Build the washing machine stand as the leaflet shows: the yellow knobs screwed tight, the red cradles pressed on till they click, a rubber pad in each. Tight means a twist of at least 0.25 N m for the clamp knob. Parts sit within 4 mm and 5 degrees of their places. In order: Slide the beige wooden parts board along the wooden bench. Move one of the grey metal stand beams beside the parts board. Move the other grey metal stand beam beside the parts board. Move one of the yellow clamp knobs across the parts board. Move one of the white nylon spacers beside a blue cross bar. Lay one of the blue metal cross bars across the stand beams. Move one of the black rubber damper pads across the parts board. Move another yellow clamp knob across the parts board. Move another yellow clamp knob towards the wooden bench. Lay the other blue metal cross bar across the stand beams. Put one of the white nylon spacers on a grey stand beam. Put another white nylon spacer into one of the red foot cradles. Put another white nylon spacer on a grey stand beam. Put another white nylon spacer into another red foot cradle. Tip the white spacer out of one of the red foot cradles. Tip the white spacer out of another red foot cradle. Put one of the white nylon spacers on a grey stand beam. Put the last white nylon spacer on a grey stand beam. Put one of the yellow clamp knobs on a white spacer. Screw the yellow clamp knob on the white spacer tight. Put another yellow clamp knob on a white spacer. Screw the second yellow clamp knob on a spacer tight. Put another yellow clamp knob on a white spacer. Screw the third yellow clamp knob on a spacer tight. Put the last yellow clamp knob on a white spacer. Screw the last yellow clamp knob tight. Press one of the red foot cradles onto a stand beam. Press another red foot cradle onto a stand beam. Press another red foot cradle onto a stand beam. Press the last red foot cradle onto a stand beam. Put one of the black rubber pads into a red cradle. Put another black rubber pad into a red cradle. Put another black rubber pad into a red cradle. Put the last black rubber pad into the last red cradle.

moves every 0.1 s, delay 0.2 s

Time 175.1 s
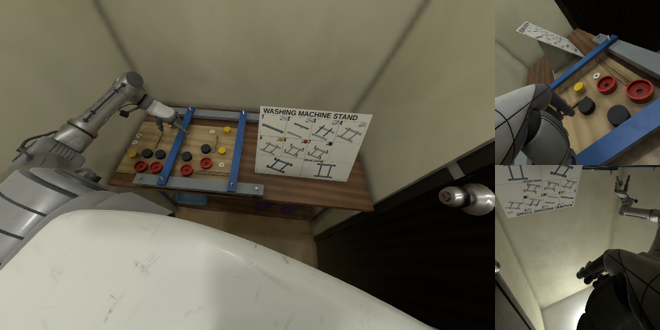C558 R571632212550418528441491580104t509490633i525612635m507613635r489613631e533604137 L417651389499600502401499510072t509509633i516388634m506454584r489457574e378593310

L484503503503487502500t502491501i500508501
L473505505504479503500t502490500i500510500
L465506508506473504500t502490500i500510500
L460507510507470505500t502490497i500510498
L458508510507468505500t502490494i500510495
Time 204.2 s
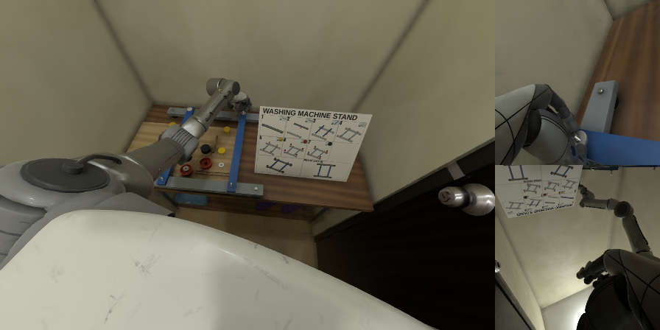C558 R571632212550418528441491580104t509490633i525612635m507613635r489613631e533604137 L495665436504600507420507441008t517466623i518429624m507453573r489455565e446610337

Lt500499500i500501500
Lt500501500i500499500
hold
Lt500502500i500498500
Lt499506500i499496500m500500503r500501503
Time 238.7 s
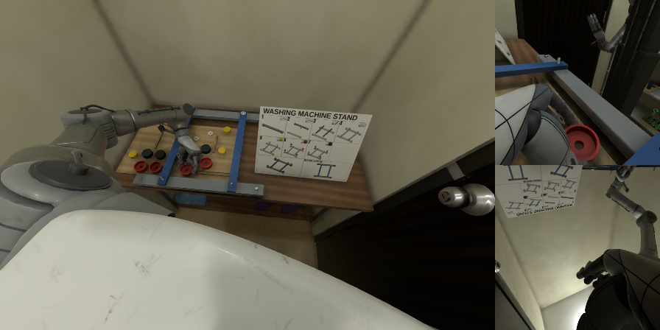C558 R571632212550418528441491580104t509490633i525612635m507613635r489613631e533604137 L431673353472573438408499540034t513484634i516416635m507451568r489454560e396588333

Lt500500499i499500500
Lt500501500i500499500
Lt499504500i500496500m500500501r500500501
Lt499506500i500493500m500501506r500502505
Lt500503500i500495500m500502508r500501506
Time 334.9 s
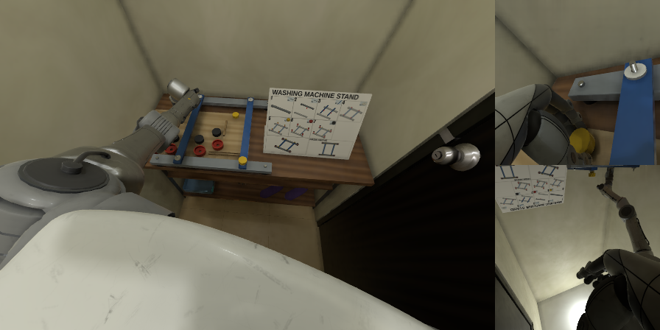C558 R571632212550418528441491580104t509490633i525612635m507613635r489613631e533604137 L411672448499600500561501420029t515472634i526427636m507427635r490456570e432601342

L501485497500501500500t504460483i497524492m500519492r500500497
L501479487500504500500t504462484i497523492r500500497e468514480
L501477474500508500500t504464485i497522493m499517493r500500497e453521467
L501478457500514499500t503466487i496520494m499515494r500499497e443526453
L502482445499520499500t503469489i497518495m499514495r500499497e441524444
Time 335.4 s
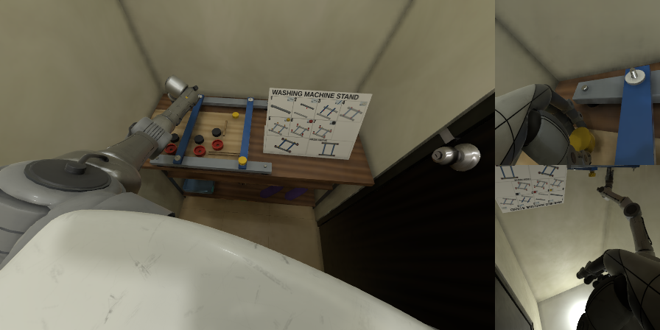C558 R571632212550418528441491580104t509490633i525612635m507613635r489613631e533604136 L411666445499600501558501418027t515471634i527428636m507428635r490457565e426604338

L503485438499522500500t502471490m500513496e442517441
L504486437499523500500t502473491i497517495m499512496r499499498
L504487437498523499500t502475492i497516495
L503487437498523499500t502476493i497515496m500511496r500499499
L503487438498522499500t501477493r500498499
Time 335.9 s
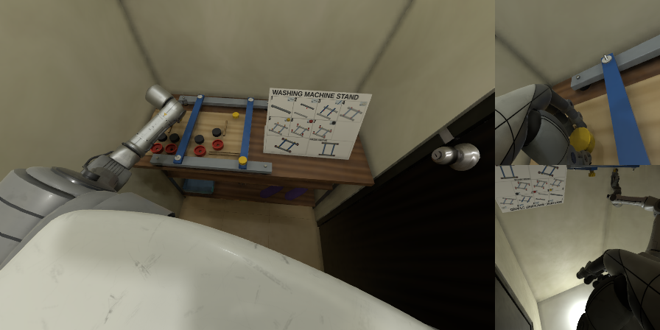C558 R571632212549418528441491580104t509490633i525612635m507613635r489613631e533604137 L412658418498600502526502403027t515471634i526427636m506428635r489455561e397614311

L504487437498522499500t501477493m500510496
L504487438498522499500t501476493i498514496
L504487439499523499500t501476493
L503488443499521499500t502475492
L503489449498518499500t502474492i498515495m500511496
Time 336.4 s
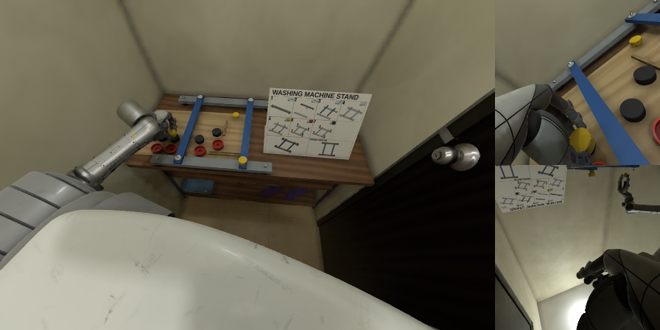C558 R571632213549418528441491580104t509490633i525612635m507613635r489613631e533604137 L414652386498600501487501401028t515472634i526428636m507428635r489453560e375607284

L503492461498514499500t502474492
L503495474499510499500t502473491
L502497487499505499500t502473491
Lt502472490i497516495m499512495
Lt502471490
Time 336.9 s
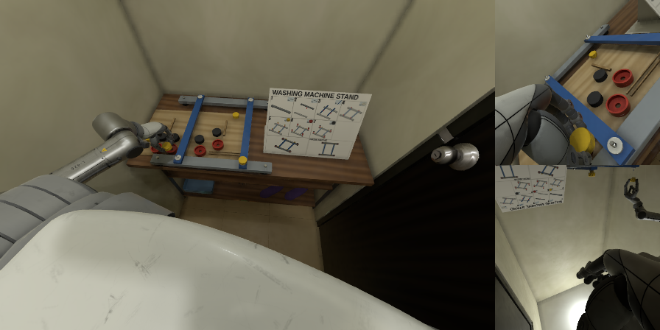C558 R571632213549418528441491580104t509490633i525612635m507613635r489613631e533604137 L415647366499600501462501408028t515472634i526428636m507428635r489453560e363594266

Lt502471490
Lt502471490i498517495
Lt502471490
L501500500t502471490
L501500501t502471490
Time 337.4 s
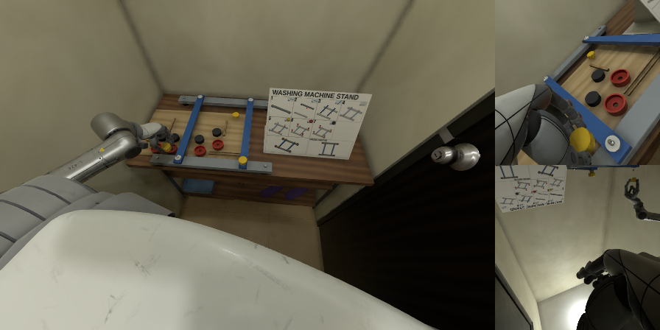C558 R571632213549418528441491580104t509490633i525612635m507613635r489613631e533604137 L415647365500600500462500408027t515471634i526428636m506429635r489453560e362593266

Lt502472491i497516495
Lt502472491
Lt501472491
Lt501472491m500511496
L505503498t501473491
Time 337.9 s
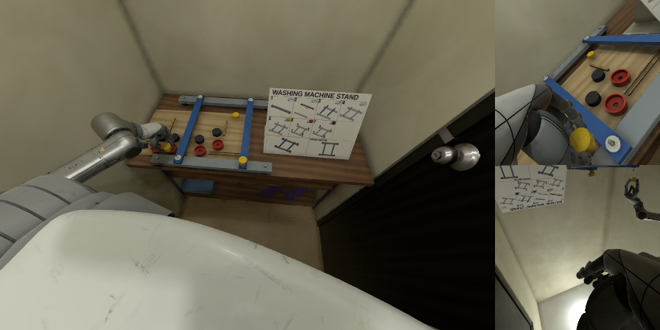C558 R571632213549418528441491580104t509490633i525612635m507613635r489613631e533604137 L415647365500600500462500408027t515472634i526428636m506429635r489453560e362593266

L512508496501500500500t501473491
L517512495502500499500t501473491
L517514494503500499500t501473491
L512513495t501473491
L506512498t501473491
L502511500t501473491
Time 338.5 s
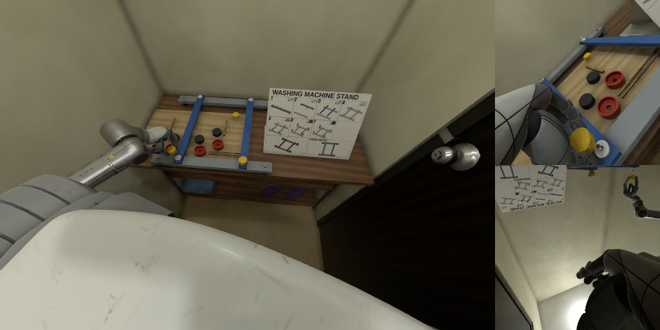C558 R571632213550418528441491580104t509490633i525612635m507613635r489613631e533604137 L420652364501600503462503408027t515472634i526428636m507428635r489453560e366600264

L501509500t501473491
L501508500t501473491
L501507500t501473491
L501505500t501473491
L501502500t501473491
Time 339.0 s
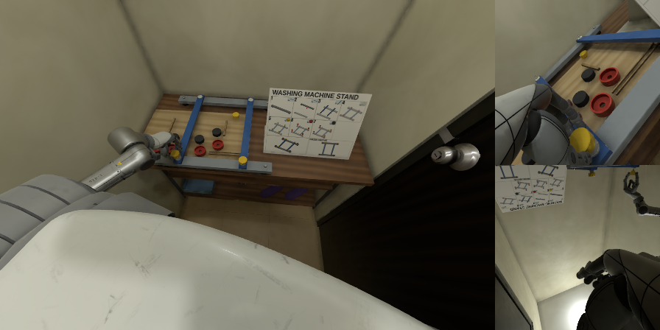C558 R571632213549418528441491580104t509490633i525612635m507613635r489613631e533604137 L422657363501600503462503408027t515472634i526428636m507428635r489453560e368603262

Lt501473491
Lt501473491
Lt501473491
Lt500486497i499508498m500506498
L501501500499499499500t500499500i500501500m500501500
L501501500499498498500t500501500i500499500m500499500
L501501500498497498500
L501501500498486499500t500500499i500499500m500499500
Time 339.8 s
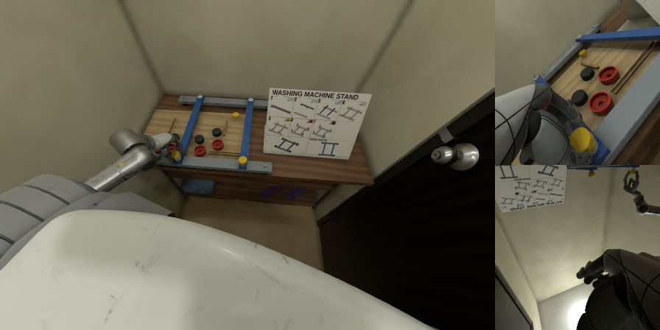C558 R571632213549418528441491580104t509490633i525612635m507613635r489613631e533604137 L422659363501600503462503408029t515472634i526427636m507428635r489453560e369604262

L501500500499465500500t500501500i500499500m500499500
L502499500499448501500t499504500i500495500m500495500
L503498500499441502500i499495499r500502505
L503499500499441503500i499497499m500497500r500501505
L503500501499441503500t500499500i499500500r500501506e573541531
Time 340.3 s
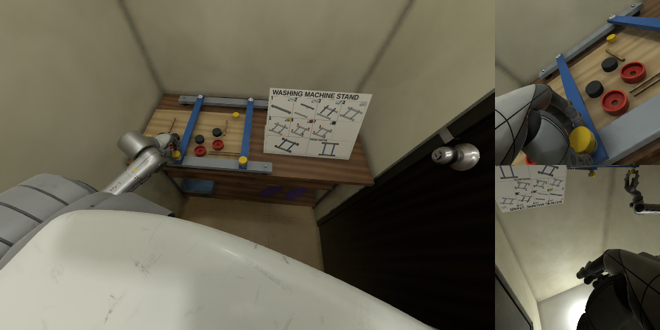C558 R571632213549418528441491580104t509490633i525612635m507613635r489613631e533604137 L422659363503600501504501400035t514475634i527424636m507425635r489453560e383620259

L503500501498453502500t500499500r500501505
L503499500499476502500i500501500r500501505
L501499499499493502500i500501500r500502504
L500499499
hold
